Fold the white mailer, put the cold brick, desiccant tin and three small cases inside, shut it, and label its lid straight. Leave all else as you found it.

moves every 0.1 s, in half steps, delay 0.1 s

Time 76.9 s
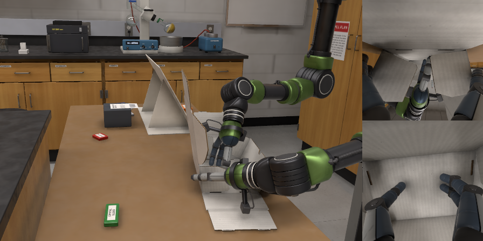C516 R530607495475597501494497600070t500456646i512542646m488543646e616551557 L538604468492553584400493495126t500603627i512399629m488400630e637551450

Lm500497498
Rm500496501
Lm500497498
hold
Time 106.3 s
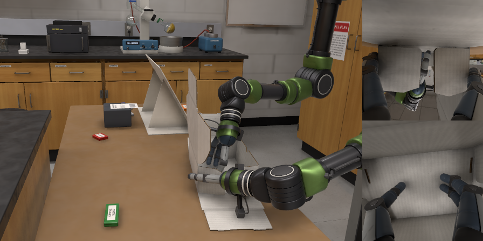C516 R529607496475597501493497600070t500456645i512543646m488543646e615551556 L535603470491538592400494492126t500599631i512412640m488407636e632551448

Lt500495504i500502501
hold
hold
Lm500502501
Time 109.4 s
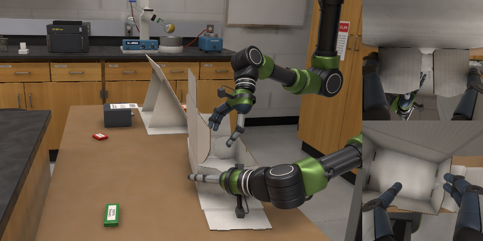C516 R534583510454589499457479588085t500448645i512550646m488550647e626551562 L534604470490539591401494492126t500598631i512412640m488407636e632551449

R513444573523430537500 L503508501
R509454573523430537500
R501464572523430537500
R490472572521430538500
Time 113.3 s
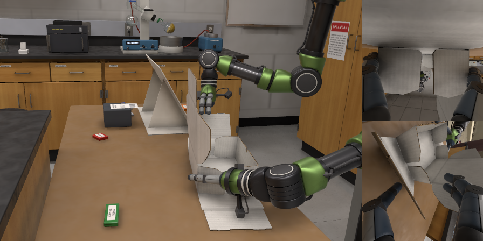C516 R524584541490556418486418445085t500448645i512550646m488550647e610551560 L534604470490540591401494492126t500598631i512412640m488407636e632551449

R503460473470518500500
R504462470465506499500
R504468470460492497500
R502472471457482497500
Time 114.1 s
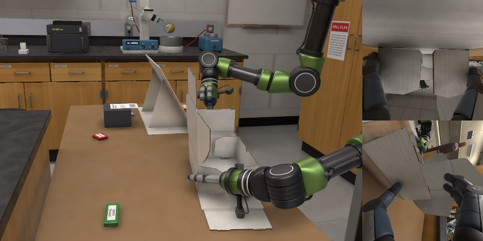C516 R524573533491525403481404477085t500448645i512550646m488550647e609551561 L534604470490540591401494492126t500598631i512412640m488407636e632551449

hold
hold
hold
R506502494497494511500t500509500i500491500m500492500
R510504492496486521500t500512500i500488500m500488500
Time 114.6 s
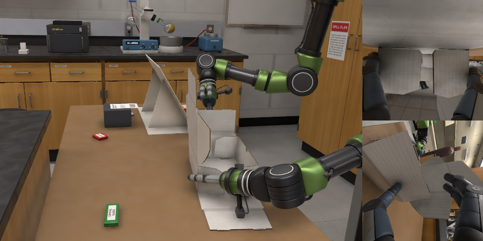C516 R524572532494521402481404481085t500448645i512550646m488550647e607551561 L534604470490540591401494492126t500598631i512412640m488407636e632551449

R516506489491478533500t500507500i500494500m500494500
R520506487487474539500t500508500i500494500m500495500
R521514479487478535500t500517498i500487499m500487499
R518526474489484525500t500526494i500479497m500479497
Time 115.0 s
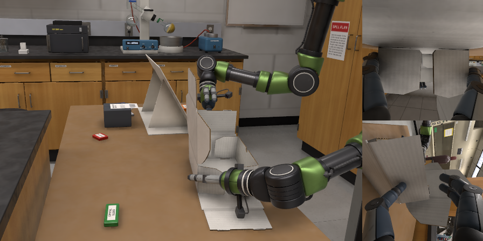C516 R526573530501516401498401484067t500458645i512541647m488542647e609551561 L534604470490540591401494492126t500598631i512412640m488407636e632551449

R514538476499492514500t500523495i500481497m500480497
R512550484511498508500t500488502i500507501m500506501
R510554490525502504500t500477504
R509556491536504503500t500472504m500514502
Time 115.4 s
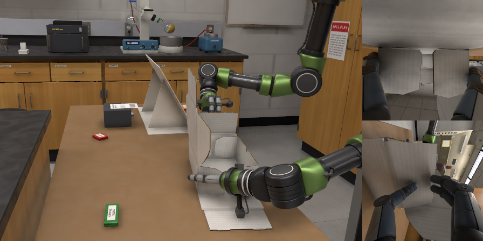C516 R529578527507514401510401486027t500480642i512524645m488524645e611551560 L534604470490540591401494492126t500598631i512412640m488407636e632551449

R507554487545504502500t500480501
R506552483550504504500t500488500
R506546483546504504500t500496500i500499500m500500499
R504538486539504504500t500512499i500492499m500494499
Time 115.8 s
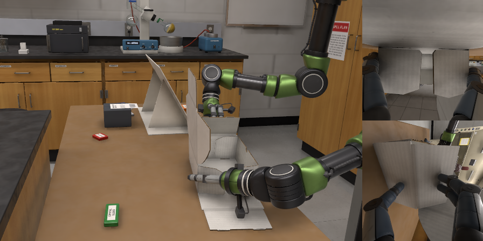C516 R530588525505536407511407464069t500451646i512539647m488537647e615551559 L534604470490540591401494492126t500598631i512412640m488407636e632551449

R503524489524502502500t500524497i500484498m500486498
R502512495t500527496i500480497m500483497
Rt500500501i500501500m500504500
Rt500492502i500506501m500510501
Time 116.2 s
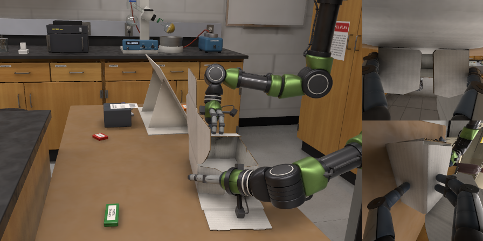C516 R530593524502551414512415449046t500468644i512532646m488530646e617551558 L534604470490540591401494492126t500598631i512412640m488407636e632551449

Rt500489502i500509501m500513501
Ri500506501m500508501
Rt500499500m500501500
Rm500498500
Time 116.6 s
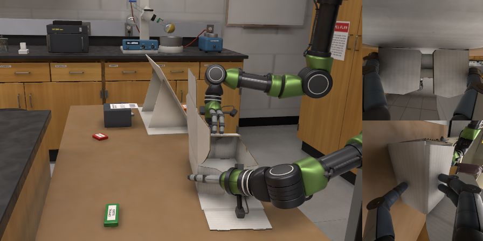C516 R530593524502552415512415449063t500460646i512540647m488540647e617551558 L534604470490540591401494492126t500598631i512412640m488407636e632551449

hold
Rt500505500i500501500m500496500
Rm500495500
Rt500505500i500500499m500499500
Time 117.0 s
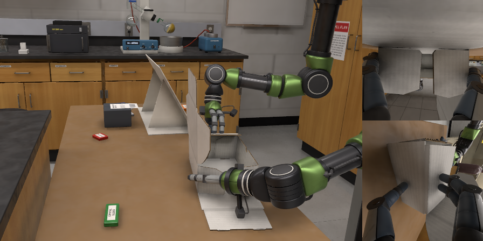C516 R530593524503552414512415449061t500462646i512541647m488539647e617551558 L534604470490540591401494492126t500598631i512412640m488407636e632551449

Rt500505500
Rt500506499i500495500m500495500
hold
R500502496509502500500t500505499i500494500m500493499
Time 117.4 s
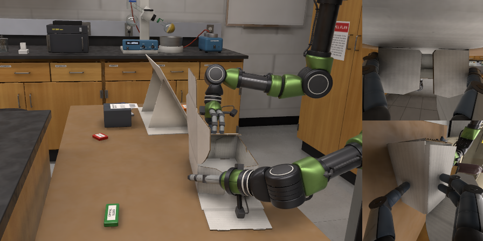C516 R530593524502552414512415449057t500466646i512541646m488538647e617551558 L534604470490540591401494492126t500598631i512412640m488407636e632551449

R500508488535504501500i500494500m500493499
R502514483558506502500t500504499m500493499
R499514482564506503500t500504500i500495500
R499514487557504503500
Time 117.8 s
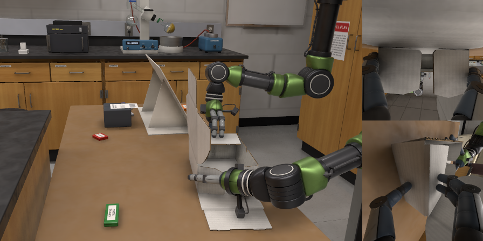C516 R530595523501568426511427433049t500470645i512537646m488534646e617551558 L534604470490540591401494492126t500598631i512412640m488407636e632551449

R499512489549504502500t500504500i500495500m500495500
R498512492544502501500m500495500
R499510494539502501500t500503500i500495500m500494500
R500510496537502500500t500504500m500494500
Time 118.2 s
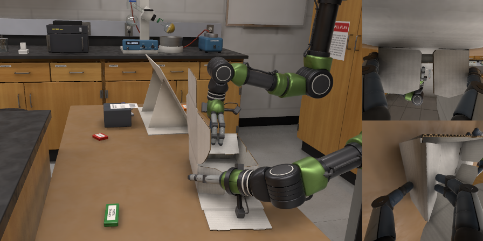C516 R530597522499585448510448415042t500473645i512533647m488531646e616551557 L534604470490540591401494492126t500598631i512412640m488407636e632551449

R499510498535502501500i500497500
R500510500535502501500t500504500i500497500m500495500
R500510500533502502500i500497500
R501510502533502502500t500504499i500496499m500495499
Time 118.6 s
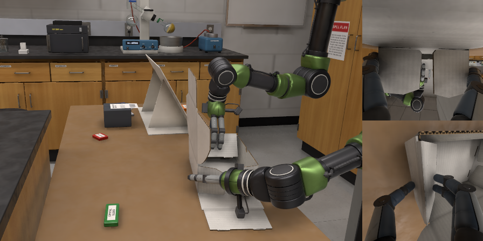C516 R530599522497594466510466406035t500476645i512530647m488527646e613551556 L534604470490540591401494492126t500598631i512412640m488407636e632551449

R501508502533502502500t500505499i500495499m500494499
R499508503533502502500t500505499i500495499m500493499
R499508503538502502500t500506498i500495499
R500506504540502503500t500506498i500495499m500494499
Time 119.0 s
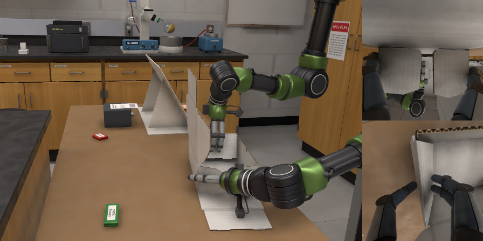C516 R530600523496599484509484402026t500481644i512525646m488523645e610551554 L534604470490540591401494492126t500598631i512412640m488407636e632551449

Rt500506498i500495499m500493499
R500504504517502502500t500505499i500494499m500492499
Rt500505499i500493499m500491499
Rt500506499i500493499m500490499
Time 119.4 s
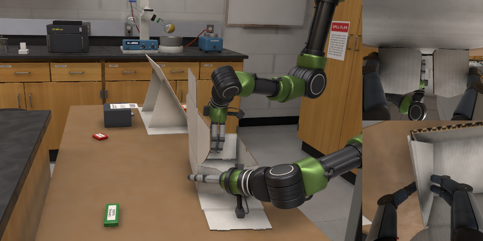C516 R530600523494600499508499400020t500486643i512523645m488522645e608550551 L534604470490540591401494492126t500598631i512412640m488407636e633551449

R501506502t500506498i500492498m500489498
R501508502t500508498i500491498m500488498
Rt500509497i500490498m500487497
R501510502t500510497
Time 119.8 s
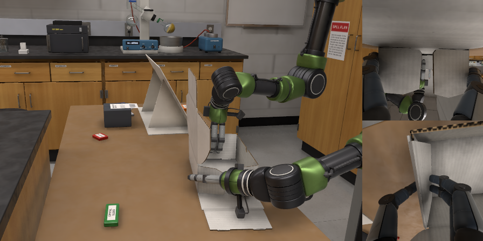C516 R530601523494600499508500400016t500487643i512520645m488520646e608550551 L534604470490540591401494492126t500598631i512412640m488407636e632551449

Rt500511496i500490497m500487496
Rt500511496i500490497m500486496
Rt500512495i500489496
Rt500512495i500489496m500485495
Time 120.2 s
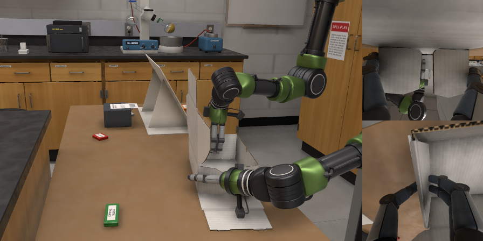C516 R530601524494600500508500400012t500489642i512519645m488518645e608550551 L534604470490540591401494492126t500598631i512412640m488407636e632551449

Rt500513495i500488496m500485495
hold
R500506500t500514494i500488496m500484494
hold
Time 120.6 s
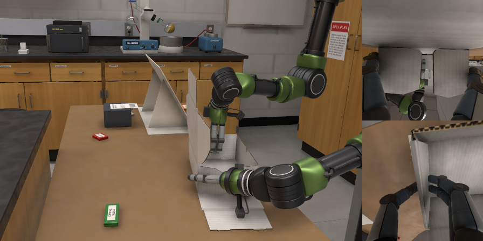C516 R530601524494600500508500400011t500489642i512518645m488517645e608550551 L534604470490540591401494492126t500598631i512412640m488407636e632551449

Rt500515493i500487495m500483493
hold
Rt500516493i500486495m500482493 Lt500498502i500502501
Rt500517492i500485494m500481492 Lt500499500i500501500m500501500
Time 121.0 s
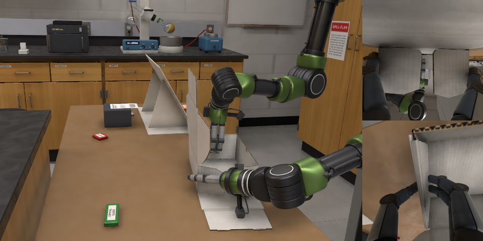C516 R529601524494600500508500400010t500490642i512517645m488517645e608550551 L534604470490540591401494492126t500598631i512412640m488407636e632551449

L503506501t500501499i500499499m500499500
L503500501i500497498m500499500
Rt500518491i500484493m500480491 L503494501i500496497
L503490501i500494496m500501500
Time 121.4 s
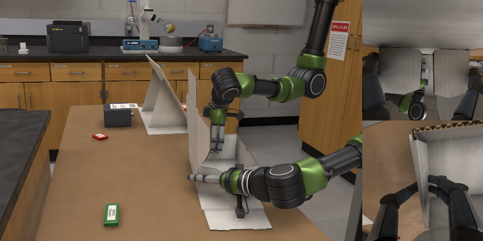C516 R529601524494600500508500400009t500490642i512517645m488516645e608550551 L535604470491540591400494493126t500599630i512411639m488406636e632551449

L502488499506500499500t500502498i500492492m500496496
L501488493497498499500t500503497i500487489m500494494
L500490484488500500500t500504497i500490492m500493494
L501492477483500498500m500495496
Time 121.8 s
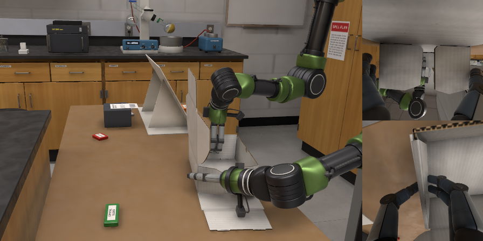C516 R529601524494600500508500400008t500491641i512516645m488516645e608551551 L535602469491539592400495492126t500601628i512401631m488402632e633552449

L502490467481502499500t500501499i500498498m500497497
L504482450484506500500i500501500m500498498
L507472434488508500500i500501501
L506464421491512500500
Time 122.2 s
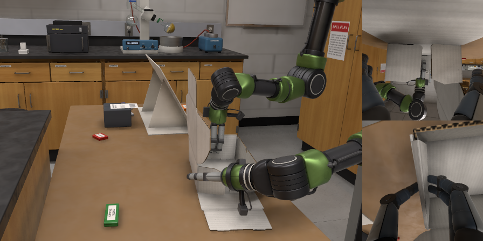C516 R529601524494600500508500400008t500491641i512516645m488516645e608550551 L535600463492548588400494494126t500603627i512399630m488399630e633551449

L508464420491512500500
Rt500516492 L509470431493512499500
L507476448493508499500
L506486469
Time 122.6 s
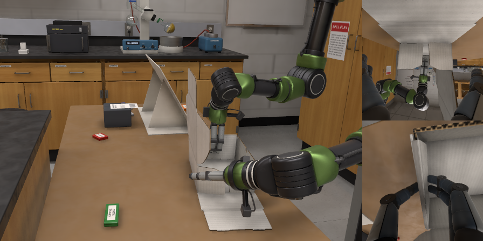C516 R529601524494600500508500400008t500491641i512516645m488516645e608550551 L536595450498551586400494501126t500602627i512397629m488399630e628551446

hold
L501498497500502500500
hold
hold
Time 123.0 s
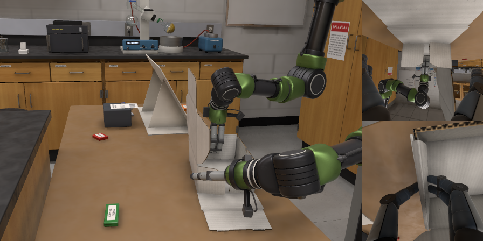C516 R529601524494600500508500400008t500491641i512516645m488516645e608550551 L537594448499553585400494502126t500602627i512397629m488399630e627551445

hold
Lt500499501i500502502m500501501
Lt500491508i500510508m500508507
Lt500481514i500520514m500518513
Lt500476516i500525515m500524515
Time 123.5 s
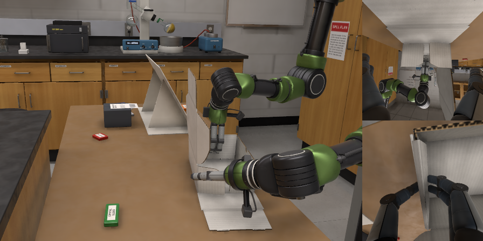C516 R529601524494600500508500400008t500491641i512516645m488516645e608550551 L537594448499552585400494503126t500598631i512402633m488403633e627551445

Rt500515493i500484493m500479491 Lt500480511i500520511m500520511
Li500512506
hold
Lt500499501
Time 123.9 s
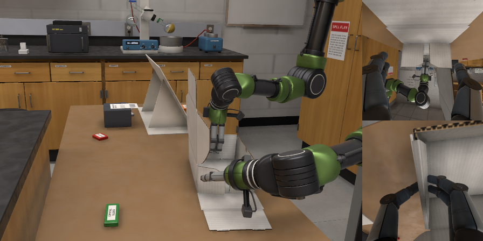C516 R529602524494600500508500400008t500491641i512516645m488515645e608550551 L537594448499552585400494503126t500576645i512425646m488424646e627551445

Lt500498501i500503501m500504501
Rt500512496i500487495m500482493 L503498498490506503500t500488500i500511500m500512500
Rt500510497i500489495m500484493 L505496497477512508500t500487500i500512500m500513500
Rt500508498i500490496m500485494 L508494493459522516500t500489500i500511500m500512500
Ri500491497 L510492490444530522500t500489500i500511500m500512500
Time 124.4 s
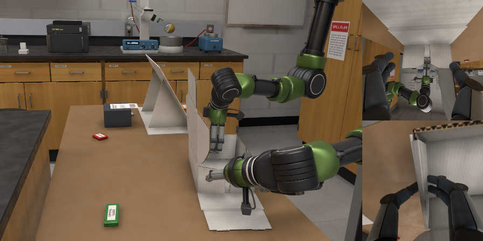C516 R529601524494600500508500400008t500490642i512516645m488515645e608550551 L537594447501559581401492507110t500564646i512437647m488437647e627551445

Rt500508498i500492497m500487495 L510492485434536525500t500488500i500511500m500512500
L512492484430538526500t500489500i500511500m500512500
Rt500508498 L512494484428540527500t500489500i500511500m500512500
Ri500493497 L511494482428540527500t500489500i500511500m500512500
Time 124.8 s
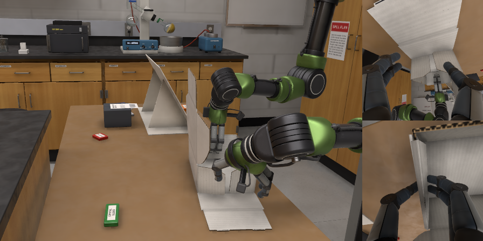C516 R529601524494600500508500400009t500490643i512516645m488515645e608550551 L539594444505584554406486531085t500551646i512449647m488451647e629551447

Rt500509497i500491497m500486495 L511496482428542527500t500489500i500511500m500505500
L512496484429542524500t500496500i500504500m500505500
L510496485429544524500t500496500i500505500m500504500
L510498490430546523500t500497500i500502500
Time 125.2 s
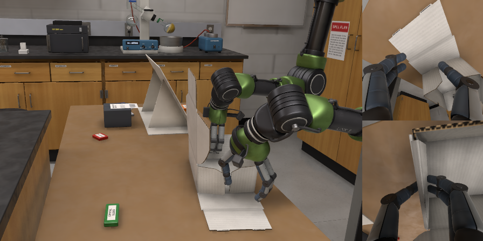C516 R529601524494600500508500400009t500490643i512516645m488515645e608550551 L540594440499599515419491557065t500541646i512459647m488459647e635551450

L511498491432548522500t500499500i500501500m500501500
L511498496431550520500t500496500i500503500m500503500
L513498499433552519500t500500499i500502500m500501500
L513496502435556518500
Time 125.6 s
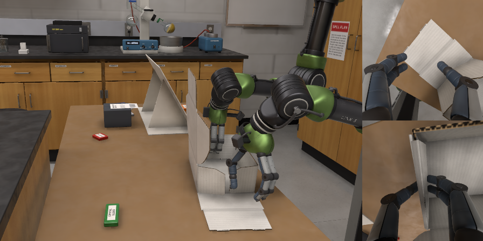C516 R529601524494600500508500400009t500490643i512516645m488515645e608550551 L542593438486596477438509578060t500538646i512461647m488462647e643551451

L513496507435558515500t500501500
L514494508436558513500
L515494515438560512500
L516492516440560511500
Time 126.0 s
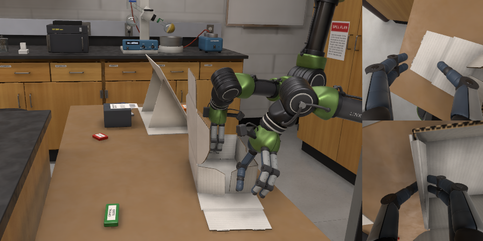C516 R529601524494600500508500400009t500490643i512516645m488515645e607550551 L543593438466581452463536586060t500539645i512462647m488463647e653549449

L517490523440562511500
L518488524440562508500
L517486527440564508500
L518484529441564505500
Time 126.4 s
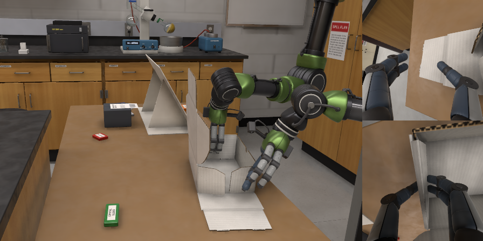C516 R529601524494600500508500400009t500490643i512516645m488515645e607550551 L545591441443560443490563577060t500539646i512462647m488463647e662546443

L520482532441564505500
L521480534440564504500
L522478536440562504500
L523478537440562504500
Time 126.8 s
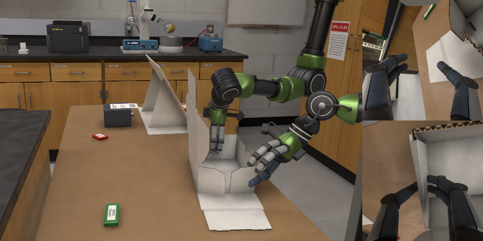C516 R529601524494600500508500400009t500490643i512516645m488515645e607550551 L548587446422540451512585551060t500539646i512462647m488463647e669543435

L524476539440562504500
L522476540438562505500
L523476542438562505500
L523476545438562505500
